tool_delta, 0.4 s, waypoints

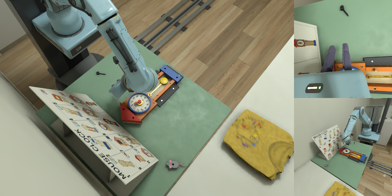R -105 767 468, -53 75 40, 62 1 79, 20. Base. Camera 1610, 1 89 46, 100 -1 0

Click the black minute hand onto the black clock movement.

R525499526464502539500 B500500500
